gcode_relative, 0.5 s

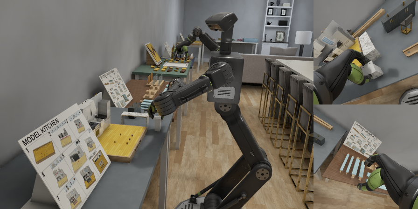R 301 -499 317, 1 -1 -100, 98 -17 1, 67, tips 15 5 125, 24 88 126, 6 88 125, -10 40 66, -22 39 59. L 369 72 54, 4 1 -100, -100 -4 -4, 36, tips 15 -20 124, 24 -71 125, 6 -71 125, -9 -41 57, -21 -41 52. Base. Camera 131 1687 598, 14 -95 -28, -99 -16 4

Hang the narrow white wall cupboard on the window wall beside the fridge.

T1 G91 G1 X0.0 Y0.0 Z0.0 A0.0 B0.0 C0.0 S67.9
T2 G91 G1 X8.0 Y4.0 Z66.8 A0.0 B0.0 C0.0 S21.5
T2 M100 (ring) -0.9 -0.7 -0.7
T2 M100 (little) -0.6 -0.7 -1.4
